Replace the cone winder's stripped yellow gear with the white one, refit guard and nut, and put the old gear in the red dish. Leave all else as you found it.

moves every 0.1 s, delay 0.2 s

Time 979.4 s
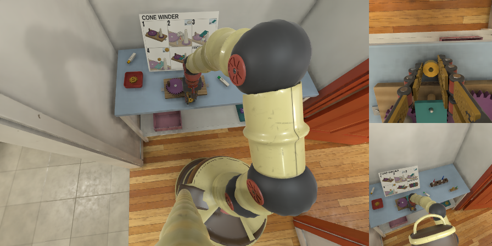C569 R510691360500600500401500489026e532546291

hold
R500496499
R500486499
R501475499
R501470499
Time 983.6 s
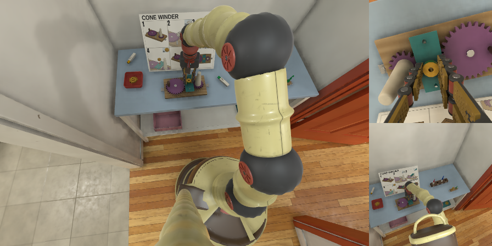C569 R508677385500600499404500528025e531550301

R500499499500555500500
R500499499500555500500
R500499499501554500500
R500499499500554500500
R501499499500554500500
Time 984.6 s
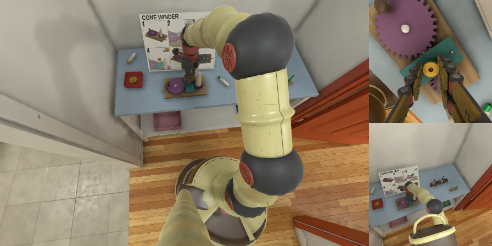C569 R508677385499600499559501581025e532550301

hold
hold
R500498499501496500500
R500497499500476500500
R501497499500455500500
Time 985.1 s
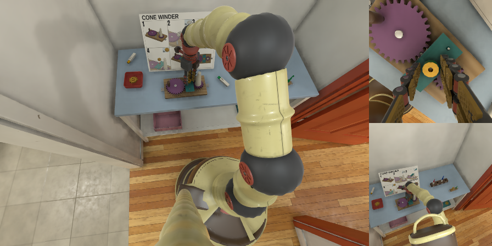C569 R508678384499600500562500578036e532550300

R501497499500444500500
R501498499500441500500
R500498499500441500500
R500498499500441500500
R501498499500441500500
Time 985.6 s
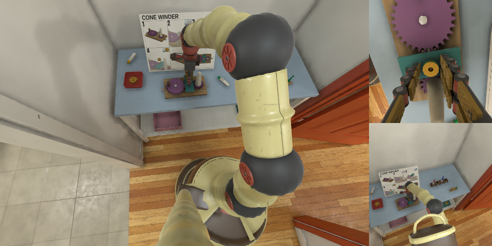C569 R508677385500600500481500598036e532550300

R501498499500441501500
R501498499500441501500
R501498499500441500500
R501498499500441500500
R500498499500441500500
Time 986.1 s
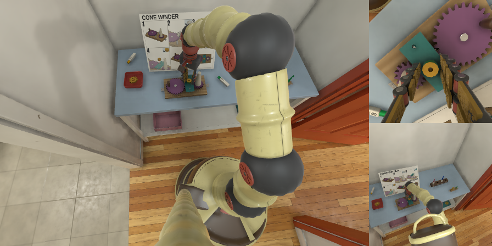C569 R508677384500600500405500531036e532550300

R500498499500441500500
R500498499500441500500
R501498499500441500500
R501498499500441500500
R501498499500441500500
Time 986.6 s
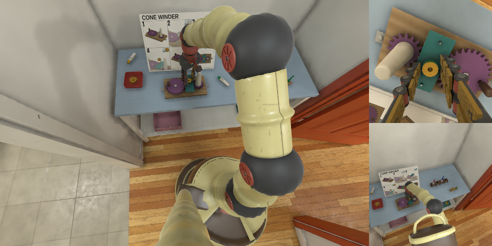C569 R508677384500600500428500431036e532550300

R500498499500441500500
R500498499500441500500
R501499499500441501500
R501499499500441501500
R501498499500445500500
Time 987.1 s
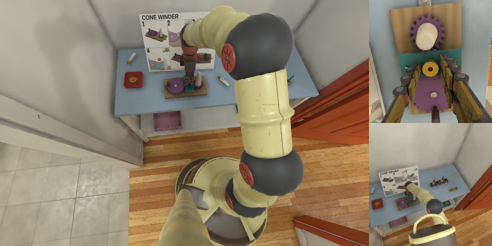C569 R508677384501600500526500403036e532550300

R500497498500465500500
hold
R501498499
R501499499501500500500
hold
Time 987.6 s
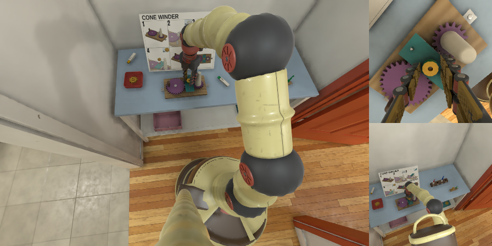C569 R508677384500600500578500438036e532550300

R500498499500500500500
hold
hold
R501498499500500500465
hold
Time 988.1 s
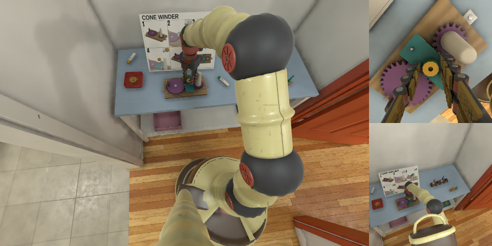C569 R508677384500600500578500438036e532550300

hold
hold
hold
hold
hold
hold
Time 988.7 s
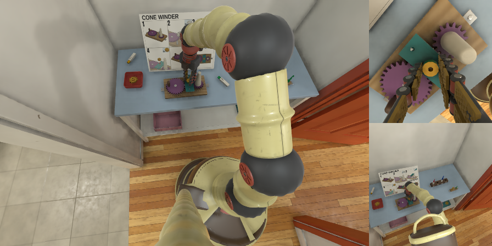C569 R508677385500600500578500438027e532550300

hold
hold
R501498498500504500500
R501499498500524500500
R501499498500546500500
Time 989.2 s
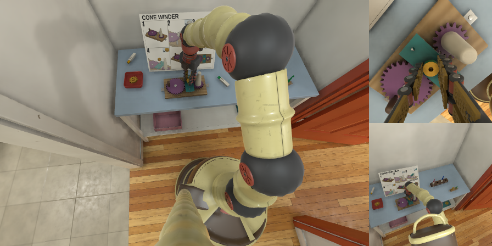C569 R508677384500600500577500436025e532549300

R501499498500557500500
R501499498500559500500
R501499498500559500500
R501499498500560500500
R501499498500560500500
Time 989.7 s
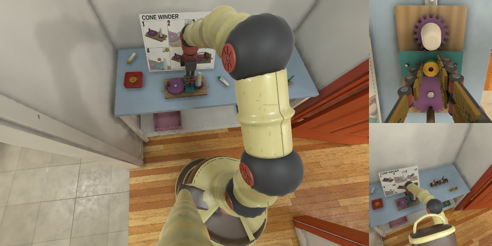C569 R508677385500600500494500400025e532550300

R501499498500560500500
R501499498500560499500
R500499498500560499500
R500499498500559500500
R500499498500559500500
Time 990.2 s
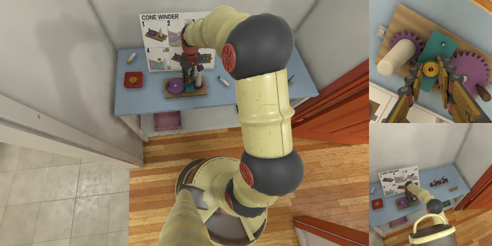C569 R508677385500600500414500449025e532550300

R500499498500560499500
R500499498500560499500
R500499499500559500500
R500499499500559500500
R500499499500560499500
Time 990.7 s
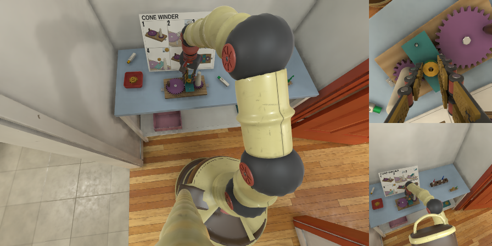C569 R508677384500600500420500560025e532550300

R500499499500559500500
R500499499500559500500
R500499499500559500500
R500499499500559500500
R501499499500555500510
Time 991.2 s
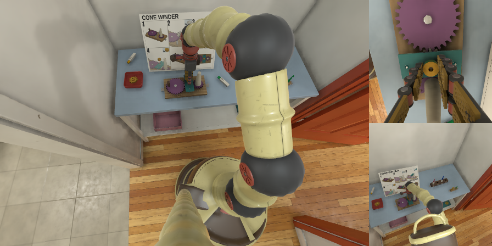C569 R508677385500600500514500599025e532550300

R501499499500536500500
hold
hold
hold
hold
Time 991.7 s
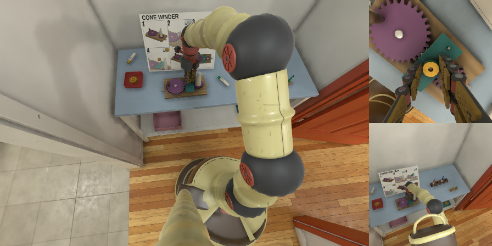C569 R508678384499600500563500578034e532550300

R500497499500496500500
R500498499500476500500
R501498499500455500500
R501498499500444500500
R501498499500441500500
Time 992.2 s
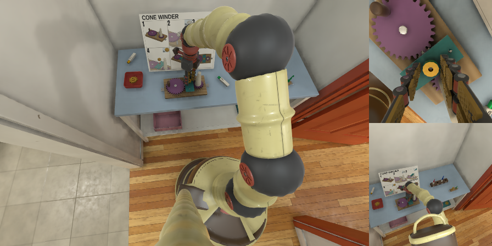C569 R508678384500600500534500594036e532550300

R500498499500441500500
R500498499500441501500
R501498499500441501500
R501498499500441500500
R501499499500441500500
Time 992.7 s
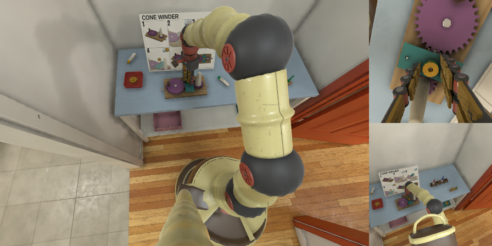C569 R508677384500600500434500575036e532550300

R500499499500441500500
R501498499500441500500
R501498499500441500500
R501498499500441500500
R500498499500441500500
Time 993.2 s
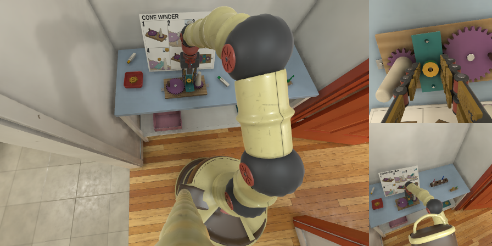C569 R508677384500600500403500478036e532550300

R500498499500441500500
R501498499500441500500
R501498499500441500500
R501498499500441500500
R500499499500441500500
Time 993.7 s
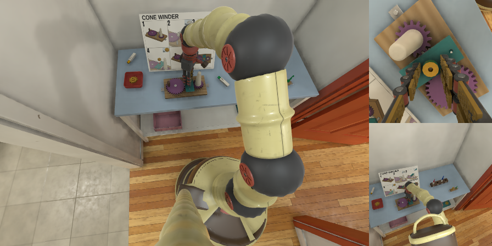C569 R508677385501600500473500404036e532550300

R500499499500441500500
R501498498500441500500
R501498498500445500500
R501498499500465500500
hold
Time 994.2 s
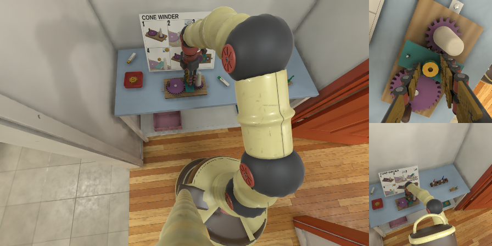C569 R508677384501600501570500429036e532550300

R500498499500498501500
hold
hold
R501498499500500500465
hold
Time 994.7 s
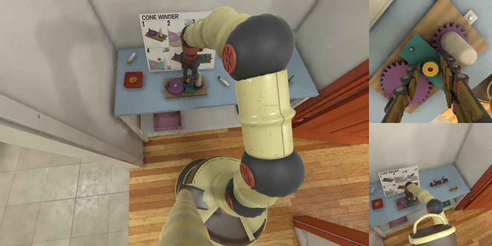C569 R508677384500600500578500438036e532550300

hold
hold
hold
hold
hold
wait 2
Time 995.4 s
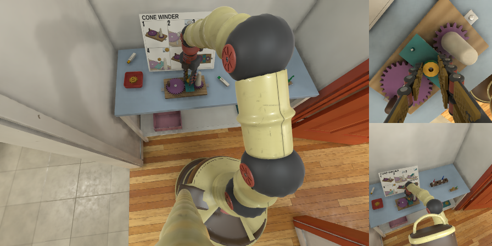C569 R508677385500600500578500438026e532550300

hold
R501498498500504500500
R501498498500524500500
R501498498500546500500
R501498498500557500500
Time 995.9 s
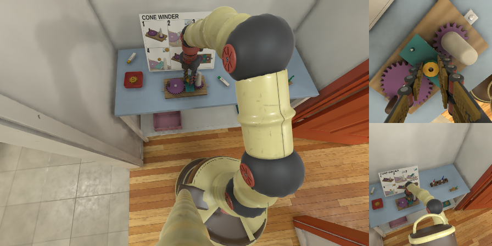C569 R508677384500600501577501436025e532550300

R501498498500559500500
R501498498500560500500
R501498498500560500500
R501498498500560500500
R501498498500560500500
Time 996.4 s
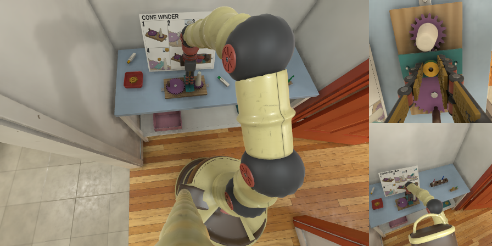C569 R508678384500600500483500402025e532550300

R501498498500560500500
R500498498500560500500
R500498498500559500500
R500498498500559500500
R500498499500559500500
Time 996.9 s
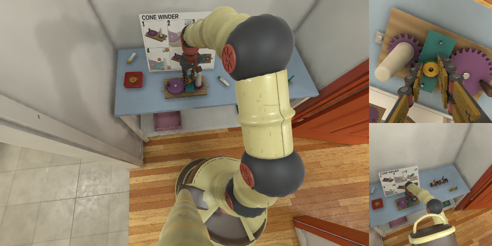C569 R508678384500600500405500469025e532550300

R500498499500559500500
R500498499500559500500
R500498499500559500500
R500498499500559500500
R500498499500559500500
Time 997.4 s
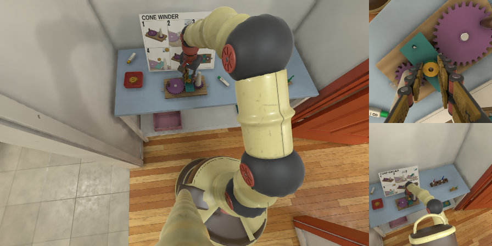C569 R508678384500600500427500568025e532550300

R501498499500559500500
R501498499500559500500
R501498499500559500500
R501498499500555500510
R501498499500535500500
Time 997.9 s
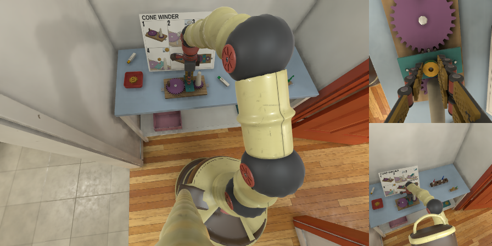C569 R508678384500600500525500597025e532550300

R501498499500514500500
hold
hold
hold
R500498499500496500500
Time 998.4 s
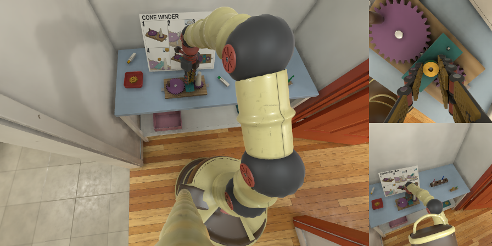C569 R508678384500600500563500578032e532550300

R500498499500476500500
R501498499500454500500
R501499499500443500500
R501499499500441500500
R500498499500441500500
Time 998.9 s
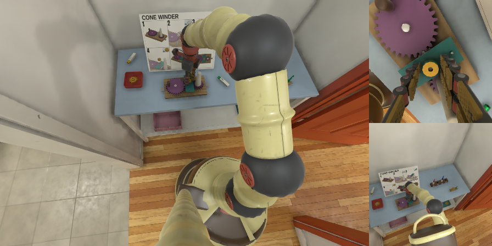C569 R508678384500600500523500597036e532550300

R500498499500441500500
R501498499500441500500
R501498498500441500500
R501498499500441500500
R501498499499441500500
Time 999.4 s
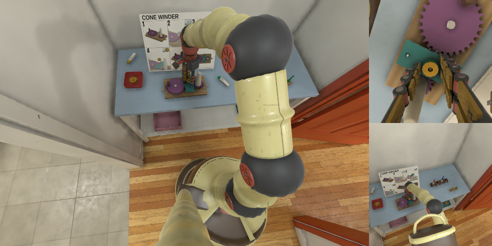C569 R508678385500600500426500567036e532550300

R501498499499441500500
R500498499500442501500
R500498499500442501500
R501498499500441500500
R501499499500441500500
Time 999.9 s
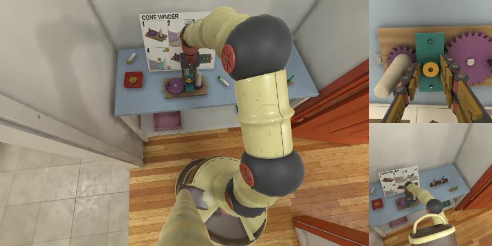C569 R508678384500600500405500468036e532550300

R500499499500441500500
R501498499500441500500
R501498499500441500500
R501498499500441501500
R500498499500441501500
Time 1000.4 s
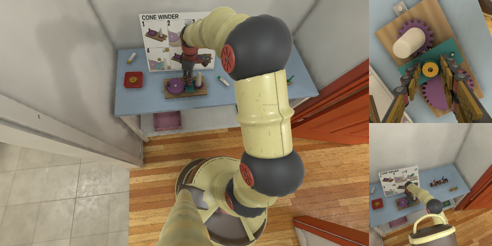C569 R508678384501600500483500401036e532550300

R500498499500441500500
R500498499501445500500
R501498499500465500500
R501498498500486500500
hold
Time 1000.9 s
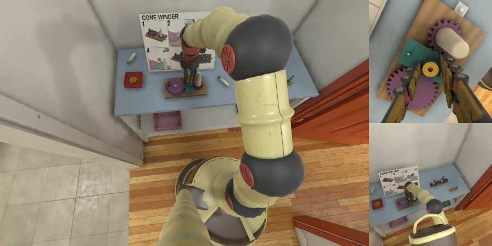C569 R508678385500600500575500434036e532550300

hold
R501498499500501500465
hold
hold
hold
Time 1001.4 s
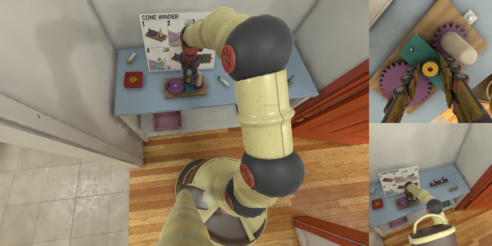C569 R508678384501600500578500438036e532550300

hold
hold
hold
hold
R501498498500504500500
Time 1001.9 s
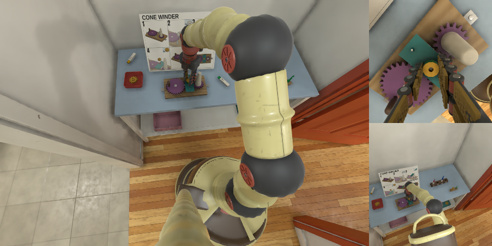C569 R508678385500600500578500438026e532550300

R501498498500524500500
R501498498500545500500
R501498498500557500500
R501498498500559500500
R501498498500560500500
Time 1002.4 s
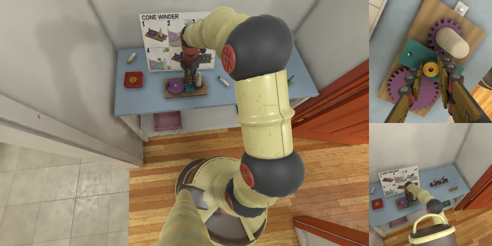C569 R508678384500600500545500411025e532550300

R501498498500560500500
R501498498500560500500
R501498498500560500500
R501498498500560500500
R500498498500559499500
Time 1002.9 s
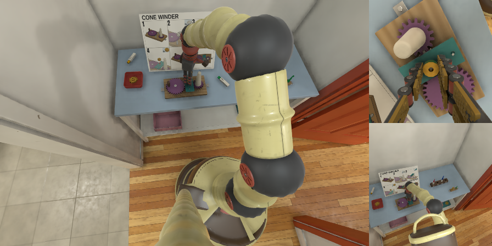C569 R508678384500600500443500418025e532550300

R500498498500559499500
R500498498500559500500
R500498499500560500500
R500498499500560499500
R500498499500559499500
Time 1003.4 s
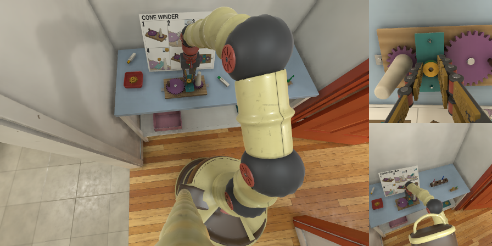C569 R508678384500600499401500510025e532550300

R500498499500559499500
R500498499500559500500
R500498499500559500500
R501498499500559499500
R501498499500559499500
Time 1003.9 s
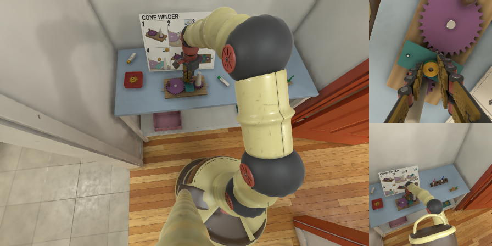C569 R508678384500600500452500588025e532550300

R501498499500559500500
R501498499500555500510
R501498499500535500500
R501498499500514500500
hold
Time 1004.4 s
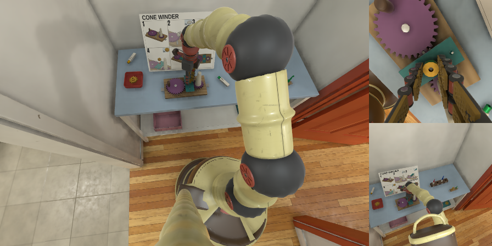C569 R508678384500600500558500581025e532550300

hold
hold
R500498499500496500500
R500498499500476500500
R501498499500454500500
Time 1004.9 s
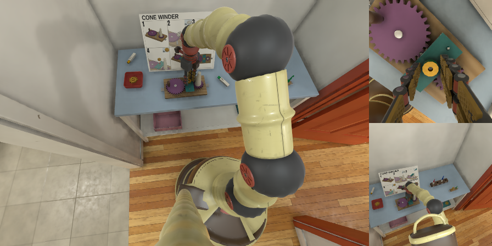C569 R508678384500600500562501578036e532550300

R501499499500443500500
R501498499500441500500
R500498499500441501500
R500498499500441501500
R501498499500441500500
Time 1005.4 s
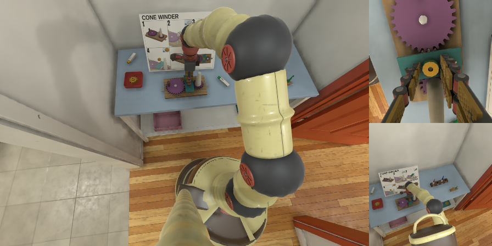C569 R508678384500600500481501598036e532550300

R501498499500441500500
R501498499500441500500
R501499499500441500500
R501498499500441500500
R500498499500441501500
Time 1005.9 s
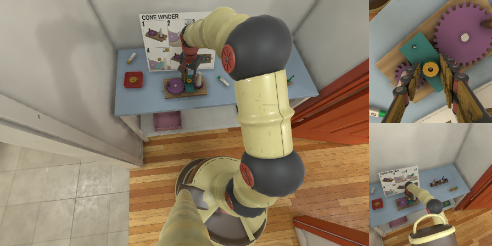C569 R508678385500600500408500540036e532550300

R500498499500441501500
R501498499500442500500
R501498499500441500500
R500498499500441500500
R501499499500441500500
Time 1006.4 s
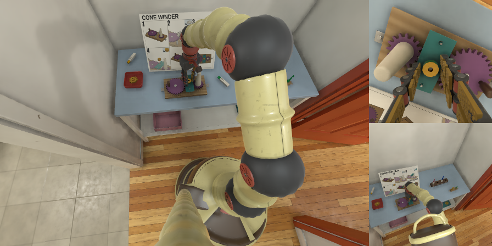C569 R508678385500600500427500431036e532550300

R501498499500441500500
R501498499500441500500
R500498499500441500500
R500498498500441501500
R500498499500445501500
